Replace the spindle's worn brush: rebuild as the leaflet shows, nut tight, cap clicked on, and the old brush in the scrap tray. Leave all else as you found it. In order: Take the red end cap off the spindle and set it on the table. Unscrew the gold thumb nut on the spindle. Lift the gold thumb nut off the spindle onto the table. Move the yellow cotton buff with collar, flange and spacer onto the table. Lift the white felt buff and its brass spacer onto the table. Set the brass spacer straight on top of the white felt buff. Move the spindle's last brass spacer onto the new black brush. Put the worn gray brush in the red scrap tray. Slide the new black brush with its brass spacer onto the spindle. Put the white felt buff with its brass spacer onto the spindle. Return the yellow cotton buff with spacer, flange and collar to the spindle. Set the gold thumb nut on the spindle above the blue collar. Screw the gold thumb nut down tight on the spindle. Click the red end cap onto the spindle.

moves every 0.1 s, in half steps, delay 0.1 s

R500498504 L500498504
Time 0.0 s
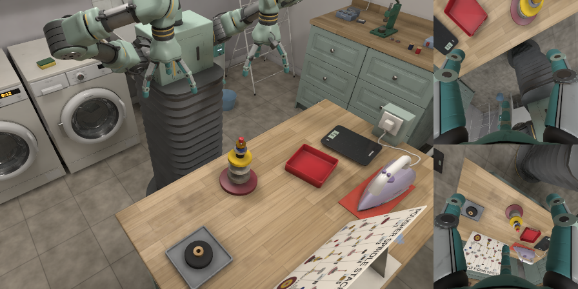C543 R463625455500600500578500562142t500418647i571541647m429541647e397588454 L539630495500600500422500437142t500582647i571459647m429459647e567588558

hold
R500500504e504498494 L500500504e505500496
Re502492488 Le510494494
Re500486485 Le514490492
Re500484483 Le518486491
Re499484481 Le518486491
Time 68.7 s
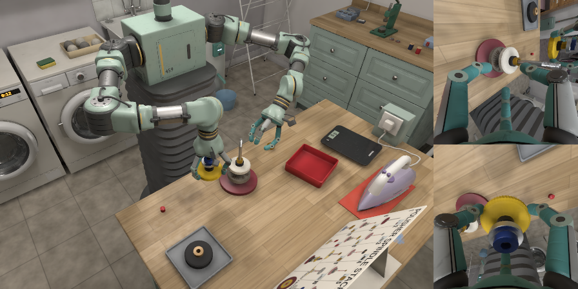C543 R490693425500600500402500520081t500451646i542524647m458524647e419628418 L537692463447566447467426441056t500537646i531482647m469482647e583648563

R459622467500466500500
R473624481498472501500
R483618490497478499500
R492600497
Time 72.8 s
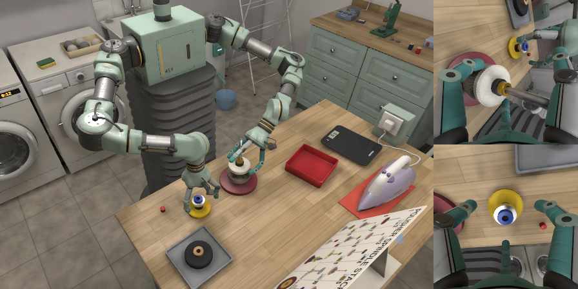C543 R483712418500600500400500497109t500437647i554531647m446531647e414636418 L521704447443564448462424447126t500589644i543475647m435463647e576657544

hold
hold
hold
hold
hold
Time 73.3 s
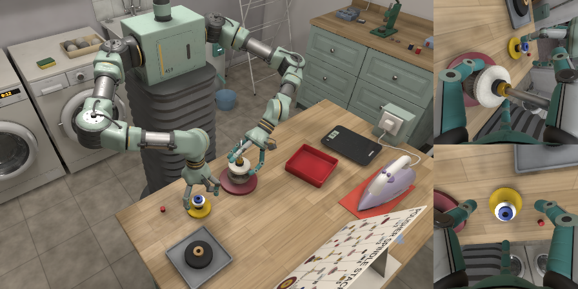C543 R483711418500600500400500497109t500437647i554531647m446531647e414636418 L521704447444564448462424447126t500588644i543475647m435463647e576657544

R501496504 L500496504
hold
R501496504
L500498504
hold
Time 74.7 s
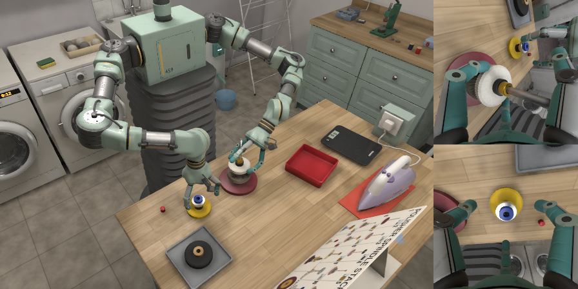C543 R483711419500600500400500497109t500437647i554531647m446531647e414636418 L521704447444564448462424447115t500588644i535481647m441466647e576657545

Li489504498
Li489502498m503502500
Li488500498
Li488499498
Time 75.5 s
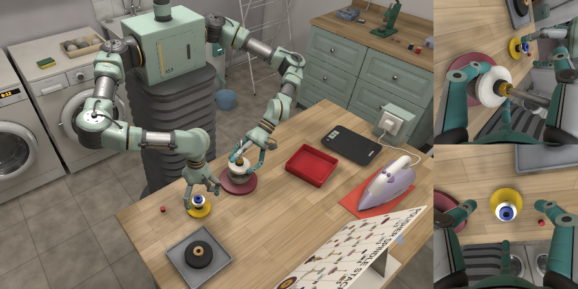C543 R483711419500600500400500497109t500437647i554531647m446531647e414636418 L521704447444564448462424447116t500590643i533480647m440466647e576657545

R508492514506494487500 L495456504
R515486522510490477500 L495422504
R523482530513488469500 L495392504
R529478534516486464500 L495366504
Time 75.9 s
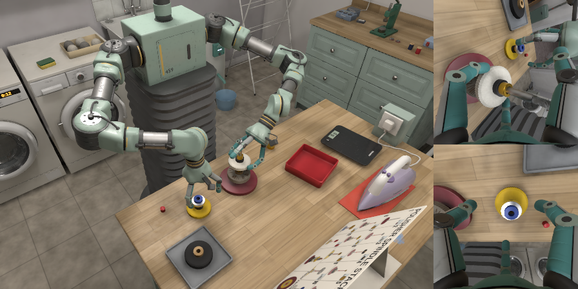C543 R486709421510599505401511493109t500437647i554531647m446531647e410638418 L521695447444564448462424447117t500590643i533479647m440466646e578652545

R531478535517486461500 L496354506e513418490
R532478537517484461500 L496350506e511414489
R529478536517486461500 L498354507e507418491
R532478537517484461500 L514372520e509430507
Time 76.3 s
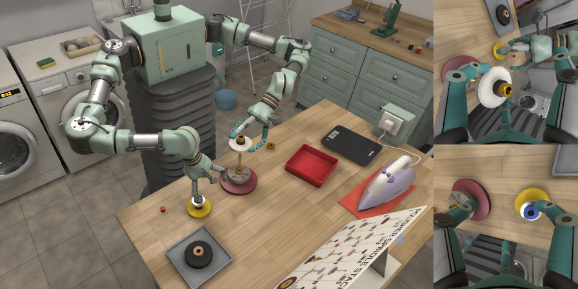C543 R492706427531594516407533486109t500437647i554531647m446531647e403643419 L521671447444564448462424447117t500590643i533479647m439466646e580638544

R531480535517486461500 L534402536
R534480536516484459500 L562452559i502502500
R534480536516486459500 L580502576500498500500i505503501
R534480536517486461500 L580552578i506504501
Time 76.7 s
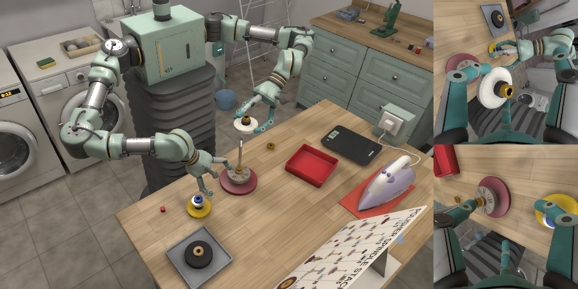C543 R498702433549582528418555482109t500437647i554531647m446531647e399649420 L529660455444564448462424447117t500590643i534481647m439466646e583632553

R531482535516486464500 L567588570500496500500
R526484528513488469500 L546614557i498501500
R518486519510492477500 L534626547i493499499
R508490510505496485500 L526632539500498500500i493497499m502501500
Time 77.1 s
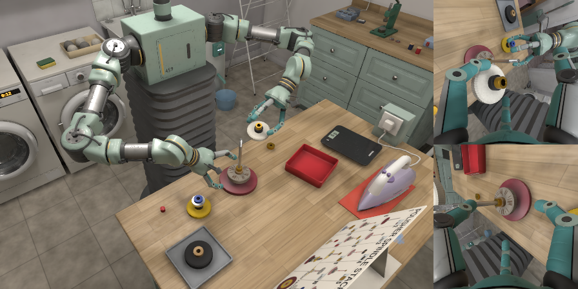C543 R503699439561569538431571482109t500437647i554531647m446531647e397656422 L539677465445564447463424447114t500590643i534483647m443467647e584641566

R502496506 L524634540i497498500
L523632541500496500500i501499500
L524632540
L522628534
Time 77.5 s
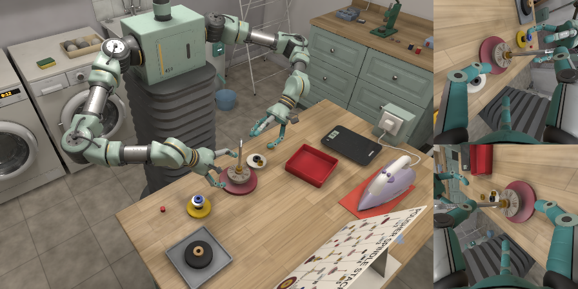C543 R504699439563567539434573482109t500437647i554531647m446531647e396657423 L543700472445564446464424446112t500590643i532481647m444468647e583652573

L518622529500498500500
L509606518e485546500
L502586510e486540493
L497562503
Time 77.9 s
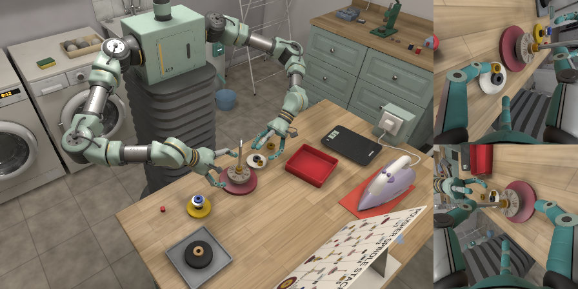C543 R504699439563567539434573482109t500437647i554531647m446531647e396657423 L546719475445564446465424446112t500590643i533481647m444468647e580661575

L497542503
L499522503
hold
Lm501501500
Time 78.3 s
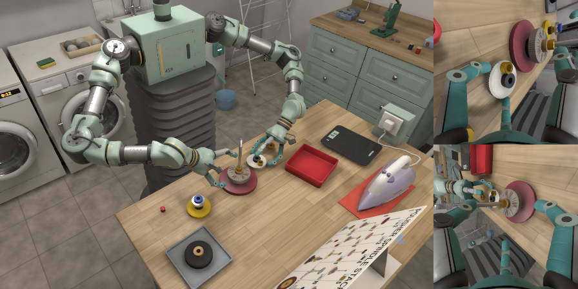C543 R504699439563567539434573482109t500437647i554531647m446531647e396657422 L546725476446564446465424446113t500590643i533481647m444468647e579664574

Lm502501500
hold
Lm502501500
Lm502501500
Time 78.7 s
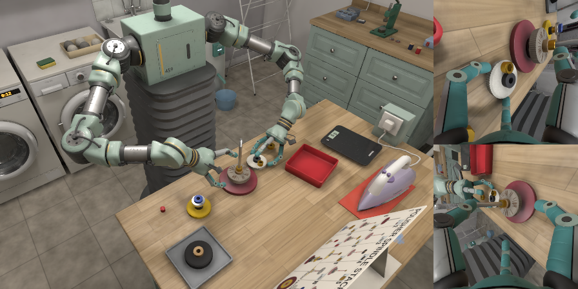C543 R504699439563567539434573482109t500437647i554531647m446531647e396657423 L546725476446564446465424446112t500590643i533481647m445469647e579664574

L497498499
Lm502501499
Lm502502499
L498496501m502501500
L498496501m502501500
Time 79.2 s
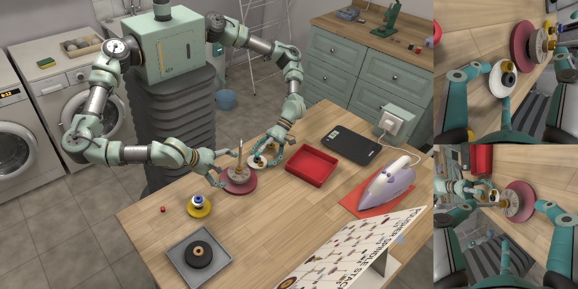C543 R504699439563567539434573482109t500437647i554531647m446531647e396657422 L546725475446564446465424446110t500590643i533481647m446470646e579664574

Lm502501500
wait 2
Lm501501500
L499494503
L506480509
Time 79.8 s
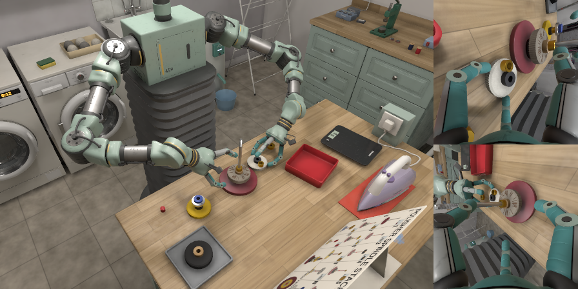C543 R504699439563567539434573482109t500437647i554531647m446531647e396657422 L546725475446564446465424446110t500590643i533481647m448471646e579664574

L512466515504498499500
L511458511516484496500
L504462505529470493500
L494468496539456489500
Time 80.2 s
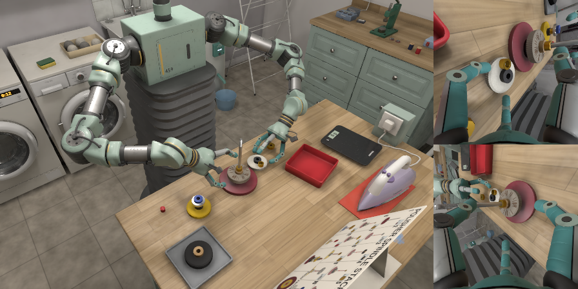C543 R504699439563567539434573482109t500437647i554531647m446531647e396657422 L548721477449567446466427441109t500590643i533481647m448471646e581658575

L489474489542452487500e511462457
L487476484547446488500e505470438
L486478480553440488500e500474414
L487474477556436484500
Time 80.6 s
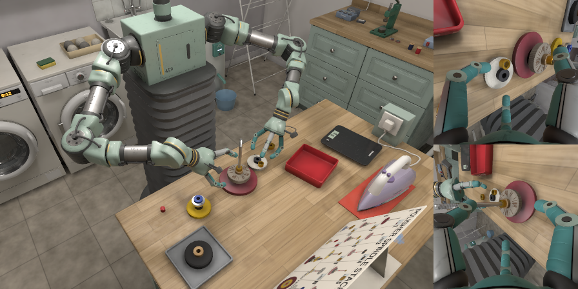C543 R504699439563567539434573482109t500437647i554531647m446531647e396657422 L547717475468583454482447417109t500590643i533481647m448471646e583651567

L486476475558434483500
L485476474558434483500
L483476474558434483500
L484478476554440485500
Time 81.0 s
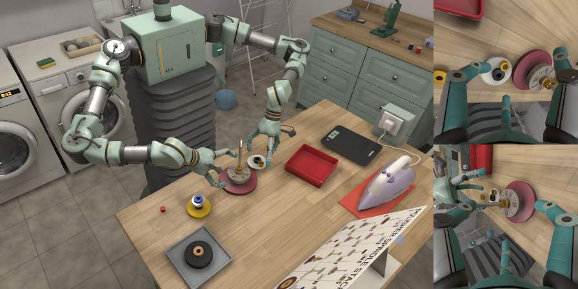C543 R504699439563567539434573482109t500437647i554531647m446531647e396657422 L546714471489597476514478404109t500590643i533481647m448471646e580644546

L487482484544452487500
L492488490531468492500
L495492498516482496500
R500496504
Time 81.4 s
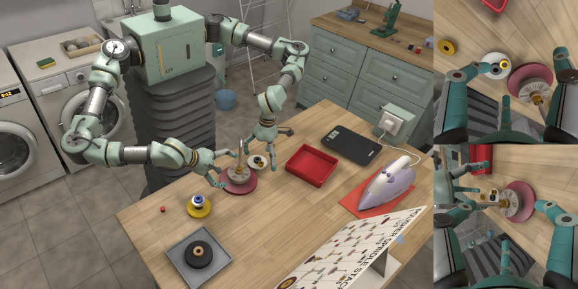C543 R504699439563567540434573482109t500437647i554531647m446531647e396657422 L544712469500600499539499408109t500590643i533481647m448471646e574639531

hold
hold
hold
hold
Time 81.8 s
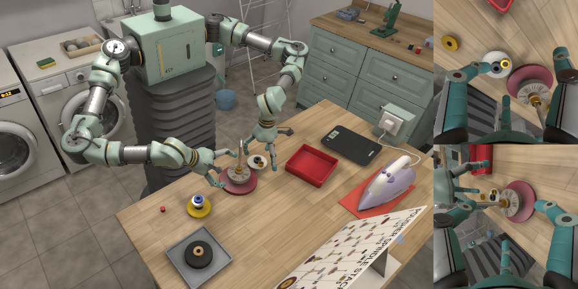C543 R504699439563567539434573482109t500437647i554531647m446531647e396657422 L544712469500600500541500409109t500590643i533481647m448471646e574639531

hold
L501500502
hold
hold
hold
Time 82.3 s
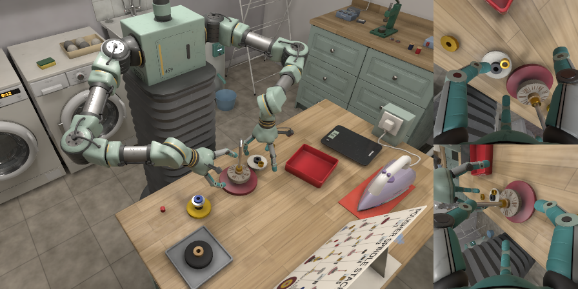C543 R504699439563567539434573482109t500437647i554531647m446531647e396657422 L544712469500600500540500409109t500590643i533481647m448471646e574639531

Lt500494502i493504500m508504501
Lt500490504m510505501
Lt500484506i495503500m510504500
Lt500484505m509504500
Lt500484504m508504500
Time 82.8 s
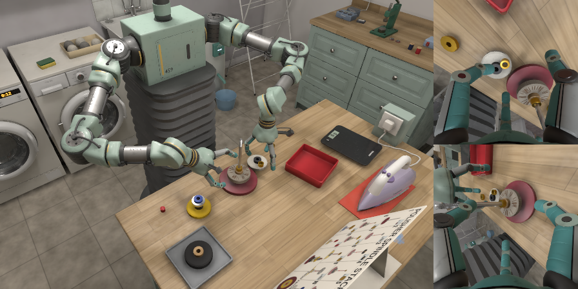C543 R504699439563567539434573482109t500437647i554531647m446531647e396657422 L544712469500600500540500409086t500574649i527485647m459476646e574639531

Lt500483504m507504501
Lt500482502m507504500
Lt500482501m507504500
Lt500487500m507504500
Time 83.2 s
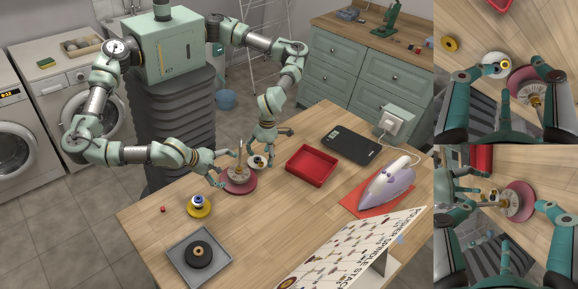C543 R504699439563567539434573482109t500437647i554531647m446531647e396657422 L544712469500600500540500409065t500552652i527485647m467481647e574639531

Lt500489499m506504500
Lt500492498
Lt500493498
Lt500493498m501501500
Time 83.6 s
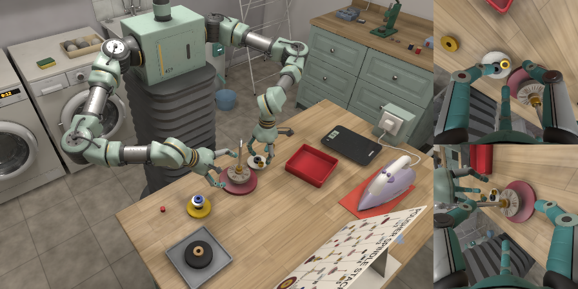C543 R504699439563567539434573482109t500437647i554531647m446531647e396657422 L544712469500600500540500409052t500540651i527485647m473485647e574639531

L499500503t500489496i499501500m502501500
L499512503
L499528503i499501500
L499542503500498500500
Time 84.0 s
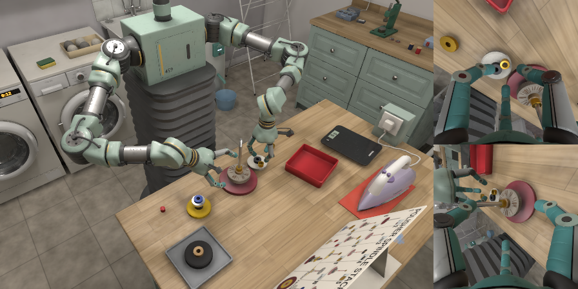C543 R504699439563567539434573482109t500437647i554531647m446531647e396657422 L544714469500600500540500409043t500529647i526485647m475486647e574641531

L499548503
L501544502
L499538503
L501530502
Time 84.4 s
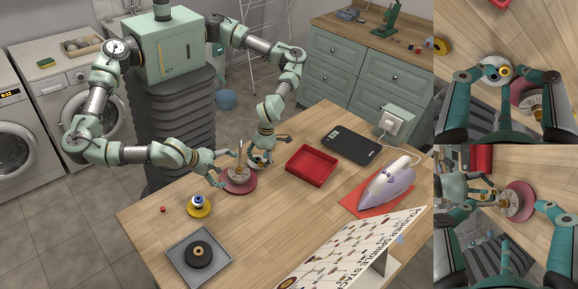C543 R504699439563567539434573482109t500437647i554531647m446531647e396657422 L544722469500600501541501409042t500529647i525486647m475486647e573646531

L499526503
L501516502
hold
hold
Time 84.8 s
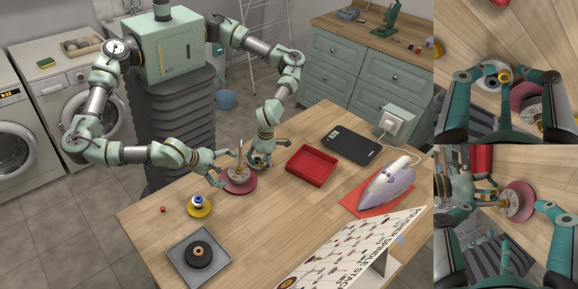C543 R504699439563567539434573482109t500437647i554531647m446531647e396657422 L544726469500600500541500409042t500529647i525486647m475486647e572648531

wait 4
L500496504
hold
hold
hold
Lt500495500i496502500m504502500
L499498503t500488500i490506500m510506500
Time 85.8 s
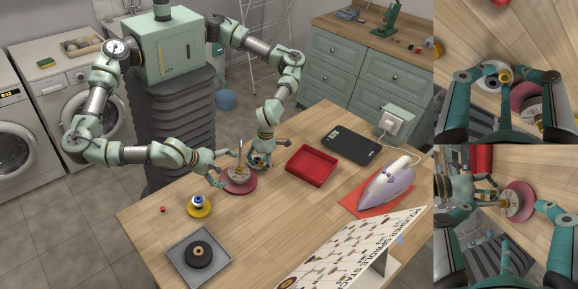C543 R504699439563567539434573482109t500437647i554531647m446531647e396657422 L544725469500600500541500409040t500528647i525486647m476486647e572648531

Lt500488500i489506500m511506500
Lt500489500i489506500m510506500
Lt500496498i495502498m505503498
Lt500494497i492504495m508505495
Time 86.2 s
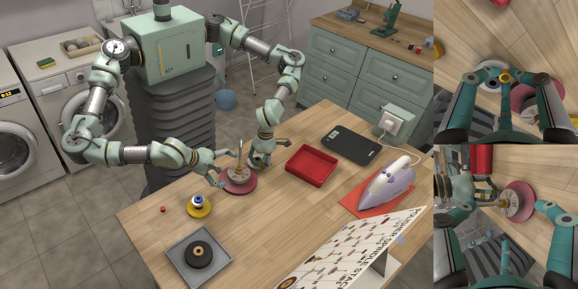C543 R504699439563567539434573482109t500437647i554531647m446531647e396657422 L544725469500600500541500409020t500517647i516491648m484491648e572648531

Lt500491494i487507491m513507491
Lt500490495
Lm512507493
Li488507494
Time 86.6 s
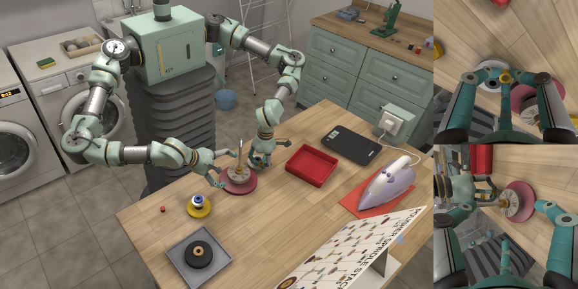C543 R504699439563567539434573482109t500437647i554531647m446531647e396657422 L544726469500600500541500409018t500516646i515491645m485491645e572648531

Lm512507494
hold
hold
L499482503
L500468504
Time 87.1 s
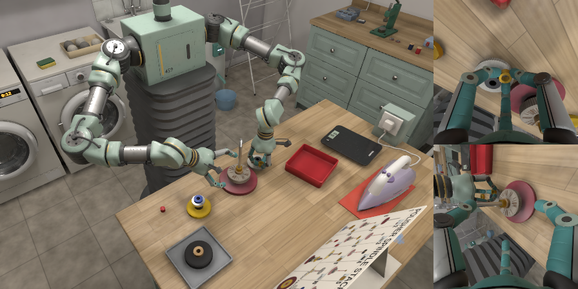C543 R504699439563567539434573482109t500437647i554531647m446531647e396657422 L544726469500600500541500409018t500516646i516491646m485491646e572648531

L495458515
L489460526
L482472537
L481484540
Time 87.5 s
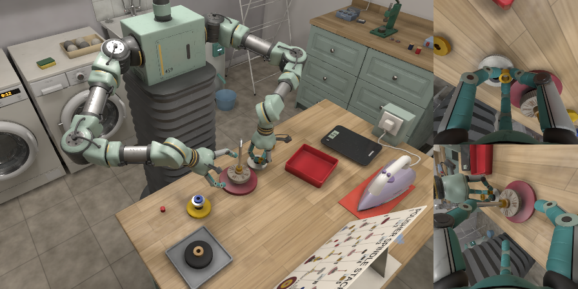C543 R504699439563567540434573482109t500437647i554531647m446531647e396657422 L543720471500600500541500409018t500516646i516491646m485491646e574644533

L487494531
L492496518
hold
L499498503
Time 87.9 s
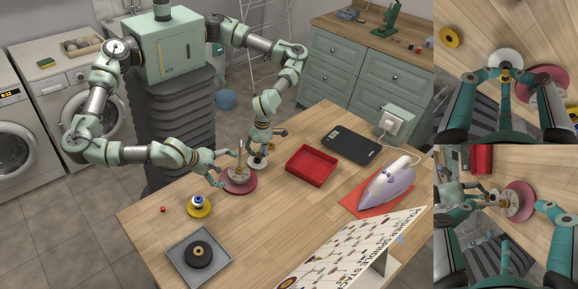C543 R504699439563567539434573482109t500437647i554531647m446531647e396657422 L541719476500600500541500409018t500516646i516491646m485491646e575644535

hold
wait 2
L499508503
L500518500
L500526500
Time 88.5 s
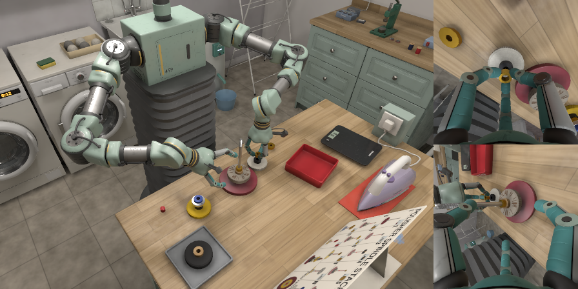C543 R504699439563567539434573482109t500437647i554531647m446531647e396657422 L541720475500600500541500409018t500516646i516491646m485491646e575645535

L500522500
L499512503
L499504503
hold
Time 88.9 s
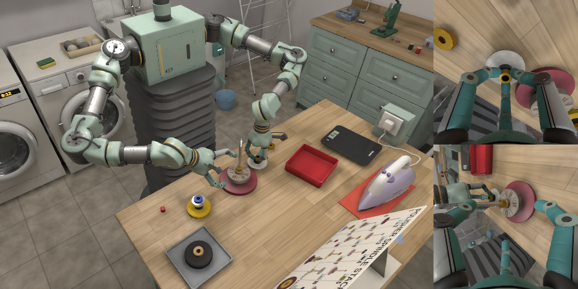C543 R504699439563567539434573482109t500437647i554531647m446531647e396657422 L541723475500600500541500409018t500516646i516491646m485491646e575647535

hold
Rt500502502i490494501m510494501
Rt500500502
Rt500498501i490494501m510494501
Rt500495500i492495501m510494500
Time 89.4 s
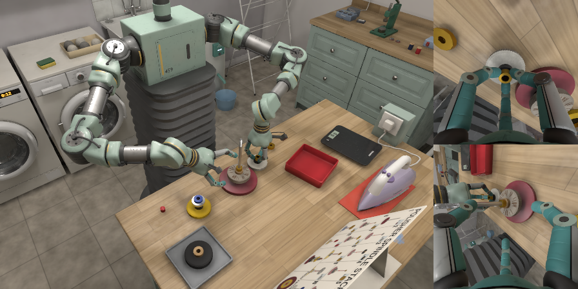C543 R504699439563567539434573482097t500437648i546527647m453527648e396657422 L541723475500600500541500409018t500516646i516491646m485491646e575647535

Rt500495500i492495501m510494500
Rt500495500i492495500m510494499
Rt500496500i492495500m509495499
Rt500495500i492496500
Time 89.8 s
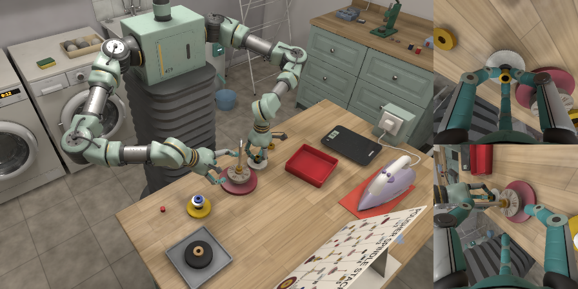C543 R504699439563567539434573482085t500431648i537521648m465520647e396657422 L541723475500600500541500409018t500516646i516491646m485491646e575647535

Rt500495500i493496500
Rt500495500i493496500
Rt500495499i493496499
Rt500494499i493496499 Li489507494m511506494
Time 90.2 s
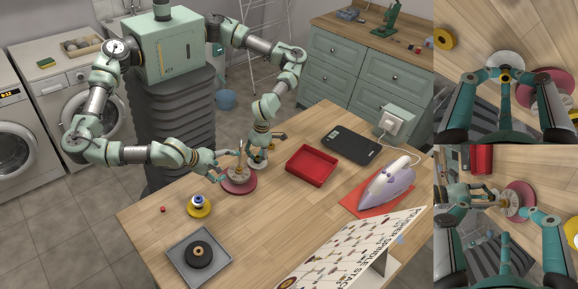C543 R504699439563567539434573482080t500425648i528516648m469518647e396657422 L541723475500600500541500409018t500516646i516491646m485491646e575647535

Rt500494499i493496499
Rt500496499i496498500 Lt500493497i491506496m508505496
Rt500495499i496498500 Lt500498499i497502499m503502499
Rt500495498i496498499 Lt500501500i501500500m499500500
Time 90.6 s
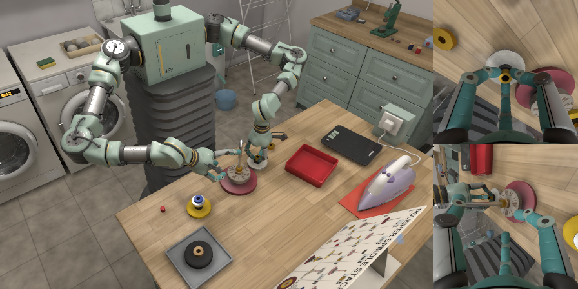C543 R504699439563567539434573482079t500418647i521512647m469518647e396657422 L541723475500600500541500409018t500516646i516491646m485491646e575647535

Rt500495498i497498499 Lt500502500i502499500m498499500
Rt500494497 Lt500503500i503498500m497498500
Rt500496498 Lt500504500i503498500m497498500
Rt500497499 Lt500513500i510494500m490494500
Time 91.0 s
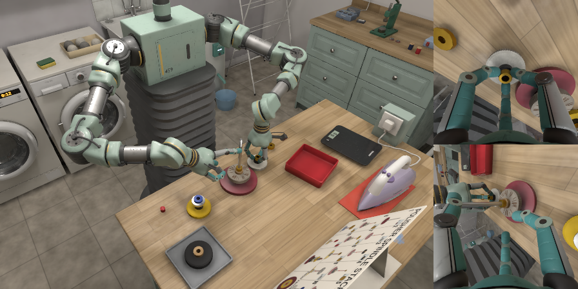C543 R504699439563567539434573482081t500411644i518511647m469518647e396657422 L541723475500600500541500409024t500519646i518490646m482490646e575647535

Rt500498499 Lt500520501i517490501m483490501
Rt500498499 Lt500526501i522487501m477487501
Rt500498499 Lt500527500i524486500m475486500
Rt500498499 Lt500524500i521487500m478487500
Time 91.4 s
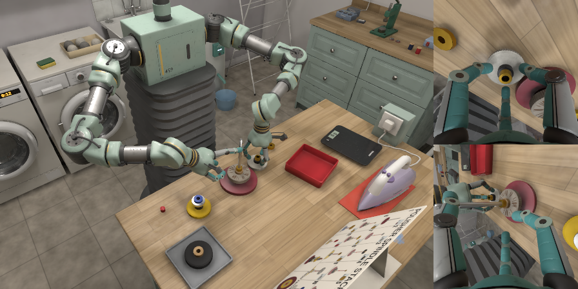C543 R504699439563567539434573482083t500408643i518511647m469518647e396657422 L541723475500600500541500409070t500544647i537479647m463479647e575647535

hold
hold
hold
hold
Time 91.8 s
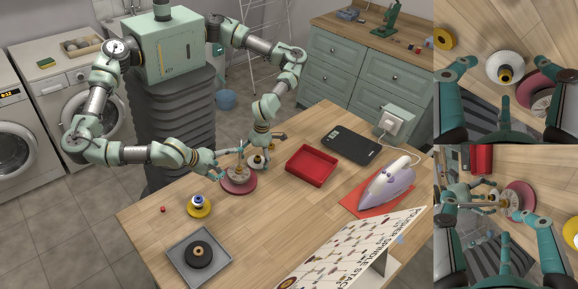C543 R504699439563567539434573482084t500407642i518511647m469518647e396657422 L541723475500600500541500409110t500563647i554468647m446468647e575647535

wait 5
L499494503
L501474502
L501452502497502499500
L506436500486514503500
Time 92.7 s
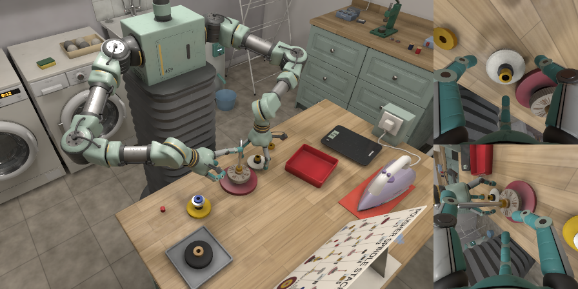C543 R504699439563567539434573482084t500407642i518511647m469518647e396657422 L541720475500600500541500409110t500563647i554468647m445468647e575645535

R501498504 L509436501474530506500
R511504513 L513446501459548512500
R526514522 L514460503448562514500
R546528534 L516470502442568517500
